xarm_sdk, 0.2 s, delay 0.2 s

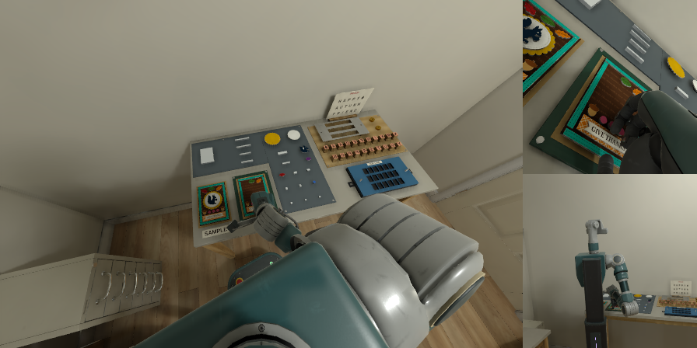R 301 -120 13, 0 0 -100, 96 -27 0, 15, tips 17 26 107, 17 68 108, 7 43 73, -10 40 64, -22 40 57. Base. Head -28 60. Camera 108 -33 667, 44 -23 -87, -46 -89 0
arm.set_servo_cartesian([301.3, -120.0, 12.5, -179.8, 0.0, 74.5])
arm.set_gripper_position(133)
arm.move_thumb(17.0, 25.7, 106.6)
arm.move_index(17.4, 68.0, 108.2)
arm.move_middle(6.5, 43.4, 72.8)
arm.move_ring(-9.8, 39.9, 64.2)
arm.move_little(-21.7, 39.9, 57.5)
base.move(0.0, 0.0, 0.0)
head.move(-27.6, 60.5)

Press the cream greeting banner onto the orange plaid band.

arm.set_servo_cartesian([291.3, -121.4, 1.8, -175.7, 0.1, 74.5])
arm.set_gripper_position(130)
arm.move_thumb(17.1, 26.5, 106.5)
arm.move_index(17.4, 68.2, 108.2)
arm.move_middle(6.5, 43.4, 74.2)
arm.move_ring(-9.8, 39.7, 65.4)
arm.move_little(-21.7, 39.9, 59.0)
base.move(0.0, -0.1, 0.0)
